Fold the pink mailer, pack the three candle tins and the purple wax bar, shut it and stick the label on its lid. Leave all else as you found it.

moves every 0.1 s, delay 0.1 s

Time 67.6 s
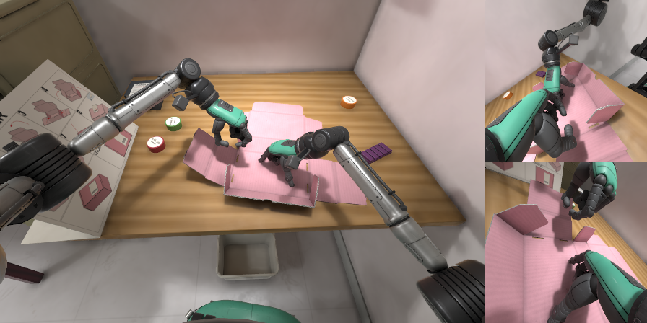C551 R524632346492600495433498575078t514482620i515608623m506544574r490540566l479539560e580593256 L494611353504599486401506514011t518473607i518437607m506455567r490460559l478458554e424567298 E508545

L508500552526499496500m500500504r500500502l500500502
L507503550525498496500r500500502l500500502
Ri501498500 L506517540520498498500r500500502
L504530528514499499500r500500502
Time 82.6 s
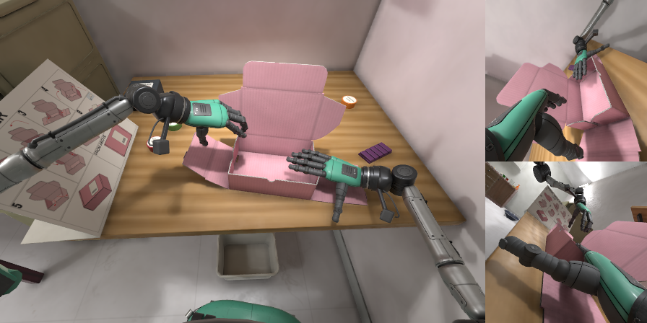C551 R550635336448581527422443523096t622513544i526645595m504654602r482645598l460624584e587598241 L486601350520594529404524488088t515503624i521401626m504400625r487398622l472404606e394567277 E508545

L455491501482490485500t500486500i500509499m500512500r500512500l500508501
L454495502483491484500t500486500i500512500m500512500r500512500l500513501
L454501503485493484500t500487500i500513500m500512500r500512500l500514500
L455512504490495484500t500490500i500513500m500512500r500512500l500513500
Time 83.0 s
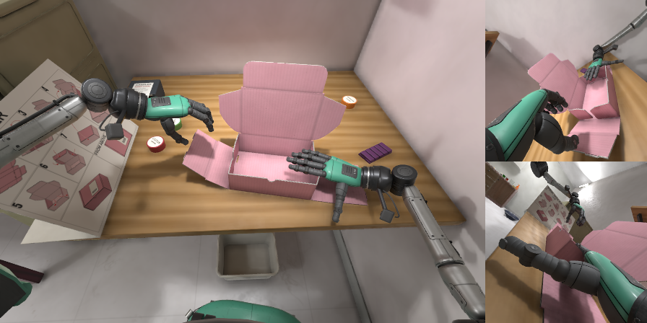C551 R550635337448581527422443523096t622513544i526645595m504654602r482645598l460624584e587598241 L468597349537592510414538467055t515485624i521415625m504416625r487414622l472416609e386563268 E508545

L458523506494497484500t500493500i500512500m500512500r500512500l500506500
L467534506497499487500t500499500i500505500m500505500r500505500l500504500e507518494
R500515499 L479542505498500491500t500498500i500505500m500505500r500505500
L495546503499500496500t500497500i500502500m500501500r500503500
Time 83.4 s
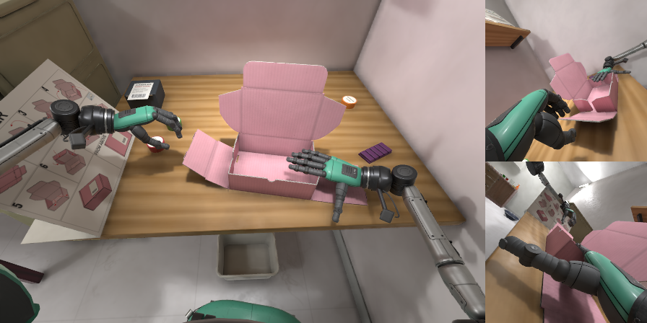C550 R550635337448581527421443523096t622513544i526645595m504654602r482645598l460624584e587598241 L451605351556582504426553458031t515476624i521429625m504429625r487428622l472427609e386567262 E508545

L506542501t501488497i500507499m500504499
L508525501t500498500i500502500m500501500
L504509501t500503500i500499500
Lt499506501
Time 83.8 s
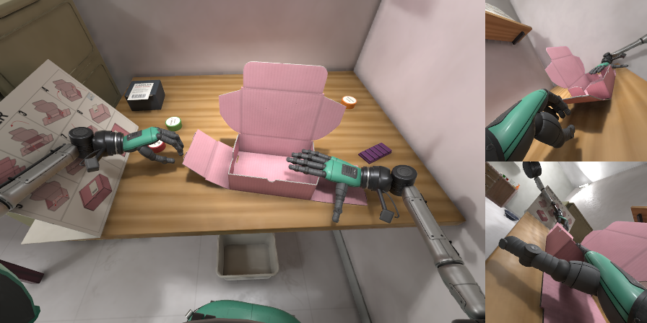C550 R550635337448581527421443523096t622513544i526645595m504654602r482645598l460624584e587598241 L450620351560580503428555458020t516469623i521434625m504432625r488431622l472429609e391576263 E508545

hold
R500515498498500499500 L503499502500500500500
R500515496494500500500 L511495501502503500500
R499516493490500501500 L520490500504506499500
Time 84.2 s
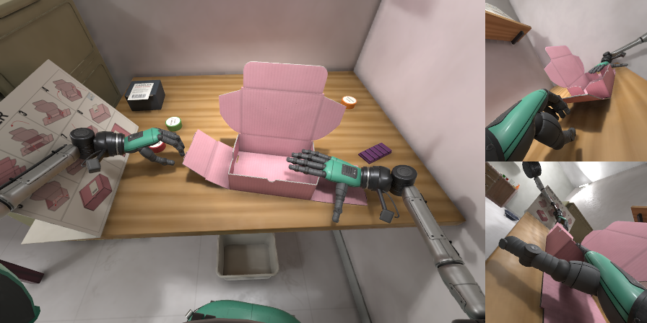C550 R550635337449582526421443523096t622513544i526645595m504654602r482645598l460624583e587598241 L451620351560580503428555458028t515474624i521431625m504432625r488431622l472429609e391576263 E508545

R499516492487500501500 L525487500505507498500
R500516493487500501500 L527488500504507498500e505501507
R500516495 L527489499504508499500
R500516498494500500500 L526489500505508499500
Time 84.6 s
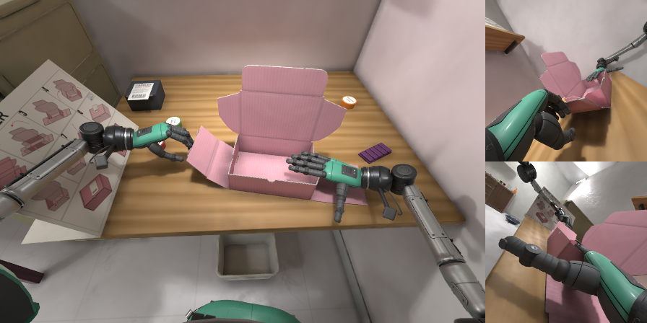C550 R550636334447583516423444530096t622513544i526645596m504654602r482645598l463627579e588597242 L460615350562579503426559468028t515474624i521432625m504432625r488431622l472429609e393577266 E508545

L527492500505508498500
L528494500505507498500
L528497499505508498500
L528500499505508498500
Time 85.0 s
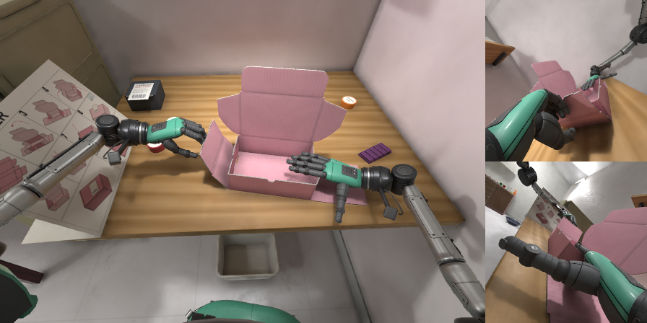C550 R550636334446583516423444530096t622513544i526645596m504654602r482645598l464628579e588597242 L471611349564577502424563482028t515474624i521432625m504432625r488431622l472429609e397579269 E508545

L529501499505508498500
L528502499505508499500
L524502499503505501500e509501509
L521502499502503503500e504498507
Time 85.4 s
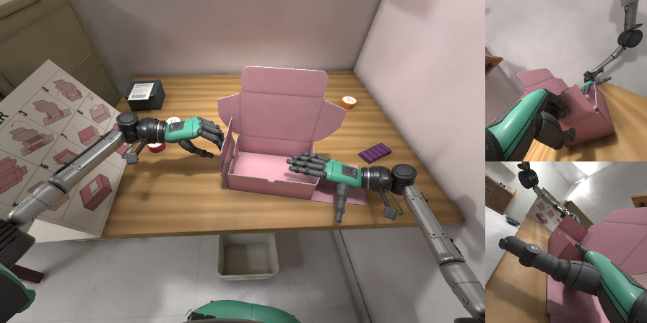C550 R550636334446583516423444530096t622513544i526645596m504654602r482645598l464628579e588597242 L482610347566575500425566496027t515474624i521432625m504432625r488431622l472429609e404582273 E508545

L518502500501502505500
L518504500501502506500i501499501
L518507500501502508500
L517509499501502508500
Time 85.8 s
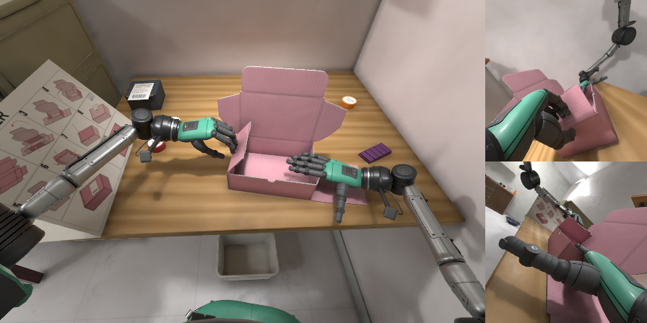C550 R550636334446583516423444530096t622513544i526645596m504654602r482645598l464628579e588597242 L490611346561579500421561500026t515474624i521435624m504432625r488431622l472429609e406581276 E508545

L512507500500501506500i501494502
hold
Li500496501
Li500497500
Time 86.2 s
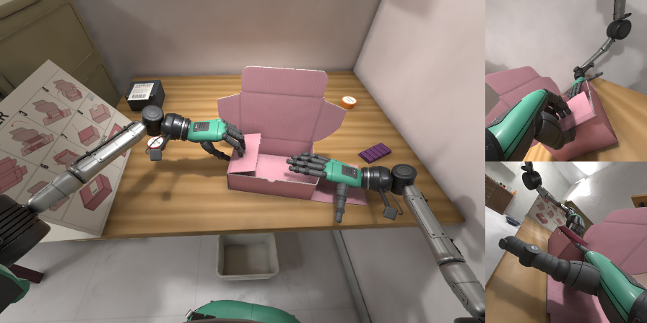C550 R550636334446583516423444530096t622513544i526645596m504654602r482645598l464628579e588597242 L494613346555584499416555502028t515475624i522432626m504432625r488431622l472429609e407580278 E508545

L501503502500500501500
L503505505503500505500
L506507509505499510500
L507509510506500515500i499500500
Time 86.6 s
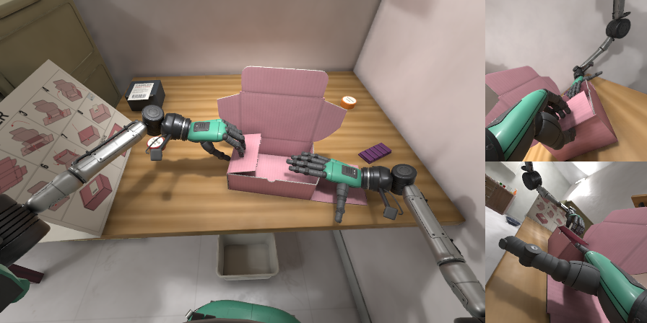C550 R550636334446583516423444530096t622513544i526645596m504654602r482645598l464628579e588597242 L494613346554584500416554503029t515475624i522430626m504432625r488431622l472429609e407580279 E508545

L507512511507501518500i499502500
L506517510508502520500t501497499i500504499r500505500l500505500
L506522510507502520500t501493499i500505499m500502500l500506500
L505524509506502519500
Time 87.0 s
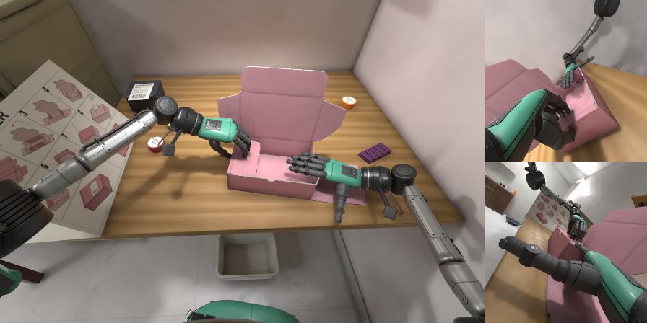C550 R550636334446583515423444530096t622513544i526645596m504654602r482645598l464627579e588597242 L496617350532594510405531509029t515475624i521431626m504431625r488432622l472430609e409576284 E508545

L505524509505502518500
L504524508503501517500t500494499
L504521507502500515500t500492499i500504500r500502499
L503513505501500509500m500502500
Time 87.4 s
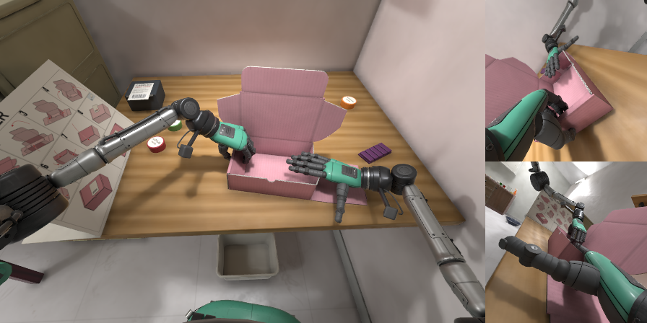C550 R550636334446583515423444530096t622513544i526645596m504654602r482645598l464627580e588597242 L496626352507598517401505513026t515474624i521433625m504433625r487435622l472435609e414574289 E508545

Lt500495499i500502500m500501500r500501500l500501500
Lt500497499i500500499
Lt500498499m500499500
Lt500499500i500499500
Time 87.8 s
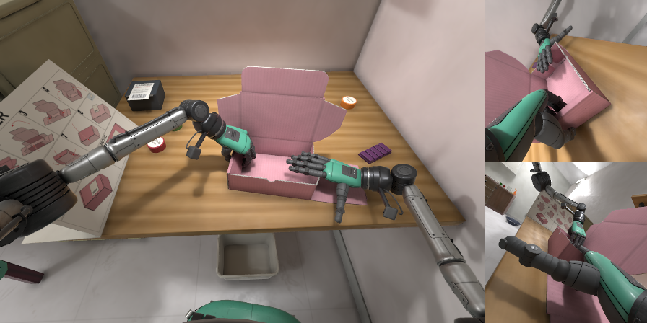C550 R550636334446583515423444530096t622513544i526645596m504654602r482645598l464627580e588597242 L497629353499598518401497514024t515473624i521434625m505434625r487436622l472435609e417574291 E508545

Lt501491498i500503499m500501499r500502499
L499502503500499499500t502483496i500507499m500504499
L498502503500499498500t502482495i500508498
L499501502499500497500t501483495i499507498m500504499r500502500l501501500
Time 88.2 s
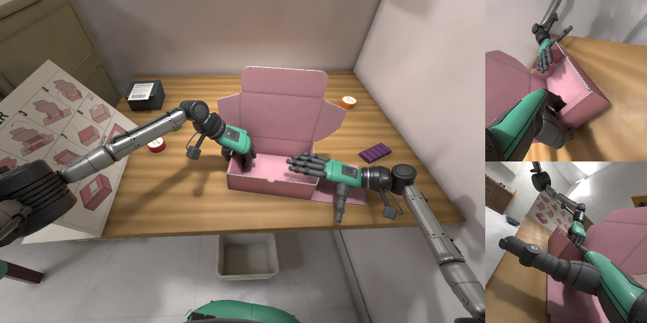C550 R550636334446583515423444530096t622513544i526645596m504654602r482645598l464627580e588597242 L496629353500598518401497513022t515471624i521435625m505434624r487436621l472435609e416574291 E508545

L501501502499501496500t501484495i499507498m500504499l501502500
L501501502499500493500t501484495i500507498
L501501502498500490500t502484495m500503500r500502500l500502500
L500500502498500489500t502482494i500506499m500503500e494504494
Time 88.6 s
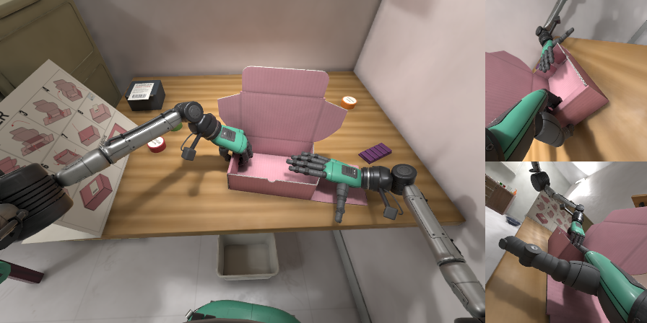C550 R550636334446583515423444530096t622513544i526645596m504654602r482645598l464627580e588597242 L495629353506598518401504513011t515466623i521441623m505439623r487438621l473437609e415575289 E508545

L500501502498501489500t502481493i499506499r500502499l500502500
L501501502498501489500t502481492i499507498m500503499r500502499l500502500
L502501502498500489500t502480492i500508498m500504499
L501500502499500489500t503479491i500508497
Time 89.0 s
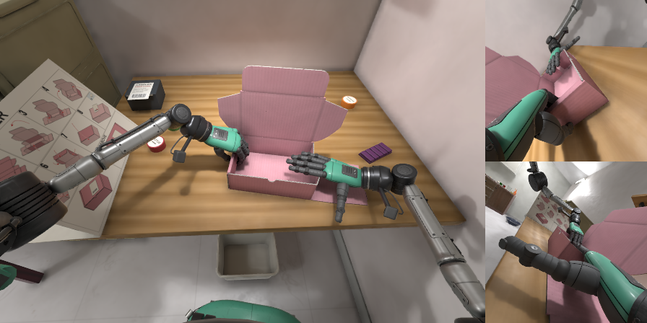C550 R550636334446583515423444530096t622513544i526645596m504654602r482645598l464627580e588597242 L494629353521597515403519513005t515463622i520443624m505441624r487440621l472438609e413577286 E508545

L501500502499500492500t503478491i500508497m500504499
L502501502500499501500t503477490i499509497m500505498l501504499
L503501502501499506500t503476490r501503499l501505499
Lt504475489i499510496
